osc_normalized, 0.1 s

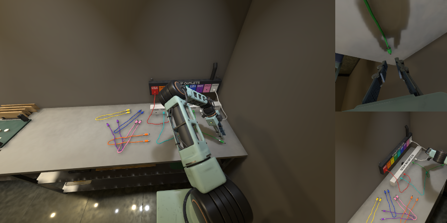R 431 -292 84, -39 -51 -77, 78 -62 1, 30. Base. Head -4 44. Camera 2 129 756, 72 -5 -69, -7 -100 0

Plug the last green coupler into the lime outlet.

[0.004, -0.013, -0.075, -0.001, 0.000, -0.017, 0.57, 0.000, 0.000, 0.000, 0.000, 0.000]
